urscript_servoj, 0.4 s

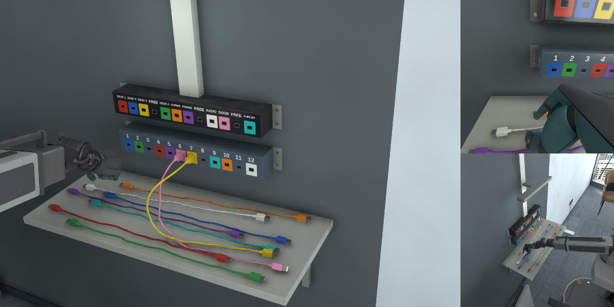R joints -13 74 73 8 -26 39, 714 204 83, 19 54 -82, 94 -33 0, 9, tips 15 28 122, 15 68 123, 6 36 86, -9 31 78, -18 32 71. Torso joints 688. Base. Camera -254 -810 820, 76 45 -46, 49 -87 -5
servoj([-0.2299, 1.2989, 0.073, 0.1371, -0.4529, 0.6835])
rq_move(230)
set_thumb([0.015, 0.028, 0.122])
set_index([0.015, 0.068, 0.123])
set_middle([0.006, 0.036, 0.086])
set_ring([-0.009, 0.031, 0.078])
set_little([-0.018, 0.032, 0.071])
set_torso([0.688])
set_base([0.000, 0.000, 0.0000])

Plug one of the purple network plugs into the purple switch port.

servoj([-0.2262, 1.2474, 0.104, 0.6470, -0.5263, 0.0353])
set_ring([-0.009, 0.031, 0.077])
set_base([0.000, 0.000, 0.0003])
